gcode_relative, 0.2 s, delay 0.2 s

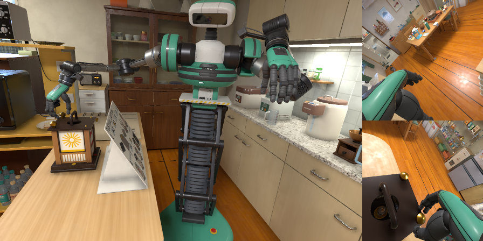R 293 -664 1065, -15 7 -99, 80 -57 -17, 36, tips 15 21 124, 24 72 125, 6 72 125, -10 41 63, -22 40 56. L 535 167 1268, 0 0 -100, -100 0 0, 96, tips 15 12 123, 21 -106 124, 4 -106 125, -13 -107 122, -28 -104 102. Base. Camera 1145 -35 1367, -95 -8 -32, -10 99 6

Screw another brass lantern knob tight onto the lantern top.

T1 G91 G1 X-0.6 Y2.0 Z0.5 A0.1 B0.2 C23.2 S36.0
T1 M100 (ring) 0.0 0.1 1.8
